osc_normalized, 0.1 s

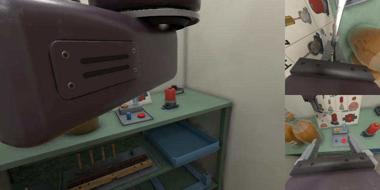R 406 73 319, 40 71 -58, 87 -49 0, 90. L 488 428 208, 1 0 -100, -89 -45 -1, 12. Base. Camera -127 -293 361, 81 52 -28, 52 -85 -6

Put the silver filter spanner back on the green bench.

[0.000, 0.000, 0.000, 0.000, 0.000, 0.000, -0.92, 0.000, 0.000, 0.000, 0.000, 0.000, 0.000, 1.00, -0.034, 0.027, 0.000]
